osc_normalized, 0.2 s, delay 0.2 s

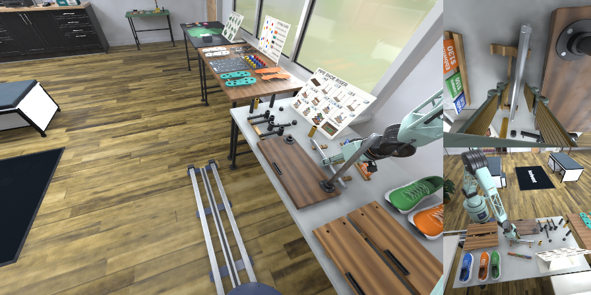R 805 120 36, 30 29 -91, -70 71 0, 42. Base. Head 37 48. Camera 43 258 731, 53 41 -74, 61 -80 0

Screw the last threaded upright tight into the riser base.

[0.001, 0.000, 0.002, 0.000, 0.000, 0.000, 1.00, 0.000, 0.000, 0.000, 0.000, 0.000]
